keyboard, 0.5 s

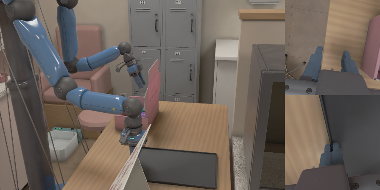R -54 713 1081, 0 100 0, 98 0 -22, 4. L -25 626 1696, 39 91 -11, -26 0 -97, 40. Base. Camera 730, -1 38 93, 100 3 0

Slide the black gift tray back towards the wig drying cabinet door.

R> d4 r64 w19 i6 e2 l2 z36 L> d19 r29 s2 k5 e19 l3
